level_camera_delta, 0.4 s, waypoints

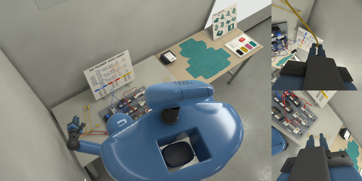R 316 1286 839, -47 74 48, 10 -50 86, 22. L -364 1256 553, -14 39 91, -56 -79 25, 11. Base. Camera 1586, 3 85 53, 100 -4 0

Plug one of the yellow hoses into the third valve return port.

R500500500 L497414483545497507489 B500500500
